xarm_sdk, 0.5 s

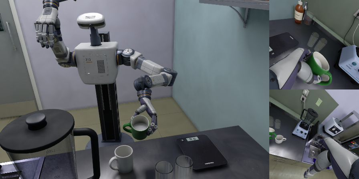R 625 -33 547, 0 0 -100, 100 0 0, 96, tips 15 -12 123, 21 106 124, 4 106 125, -13 107 122, -28 104 102. L 742 317 184, 64 -53 -56, -45 -85 29, 70, tips 15 -5 125, 20 -90 125, 3 -90 125, -13 -90 122, -28 -86 109. Camera 1524 359 733, -90 -7 -42, -5 100 -5
right.set_servo_cartesian([625.3, -33.3, 547.4, -179.9, 0.0, 90.0])
right.set_gripper_position(850)
right.move_thumb(15.0, -12.0, 123.1)
right.move_index(21.1, 105.6, 124.2)
right.move_middle(4.0, 106.3, 125.3)
right.move_ring(-12.5, 106.7, 121.6)
right.move_little(-28.1, 104.4, 102.2)
left.set_servo_cartesian([741.5, 316.9, 184.2, 152.8, -50.8, -6.0])
left.set_gripper_position(622)
left.move_thumb(14.7, -4.7, 124.6)
left.move_index(20.2, -89.7, 125.4)
left.move_middle(3.2, -90.1, 125.2)
left.move_ring(-12.9, -90.5, 121.6)
left.move_little(-28.2, -86.0, 109.0)

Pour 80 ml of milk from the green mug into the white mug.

right.set_servo_cartesian([624.8, -33.9, 547.8, -180.0, 0.0, 90.0])
left.set_servo_cartesian([746.7, 247.3, 174.8, 148.9, -43.0, -6.6])
left.set_gripper_position(494)
left.move_thumb(18.1, -47.3, 116.4)
left.move_index(20.1, -66.7, 123.6)
left.move_middle(3.8, -76.5, 124.0)
left.move_ring(-12.6, -84.9, 121.8)
left.move_little(-28.4, -85.6, 109.1)
